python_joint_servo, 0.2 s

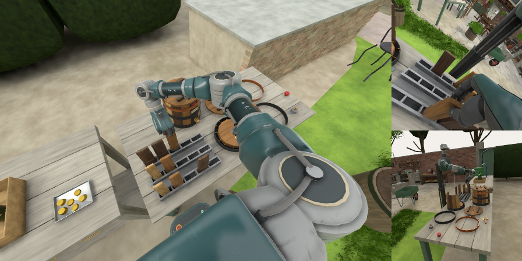R joints 71 26 -91 69 -78 103 43, 492 -119 244, 0 -1 -100, -100 -1 0, 9, tips 15 33 124, 24 56 126, 6 57 125, -10 40 60, -21 40 54. Torso joints 898. Base. Head -31 58. Camera 114 -39 835, 45 -28 -85, -52 -85 0
arm.servo_j([1.245, 0.461, -1.594, 1.196, -1.359, 1.791, 0.755])
arm.gripper.move(0.009)
arm.move_thumb(0.015, 0.033, 0.124)
arm.move_index(0.024, 0.056, 0.126)
arm.move_middle(0.006, 0.057, 0.125)
arm.move_ring(-0.010, 0.040, 0.060)
arm.move_little(-0.021, 0.040, 0.054)
torso.move(0.898)
base.move(0.000, 0.000, 0.000)
head.move(-0.548, 1.008)

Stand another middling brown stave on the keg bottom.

arm.servo_j([1.262, 0.562, -1.574, 1.311, -1.328, 1.803, 0.810])
arm.gripper.move(0.000)
arm.move_thumb(0.018, 0.057, 0.115)
arm.move_index(0.021, 0.043, 0.121)
arm.move_middle(0.005, 0.046, 0.120)
arm.move_ring(-0.010, 0.040, 0.058)
arm.move_little(-0.021, 0.040, 0.053)
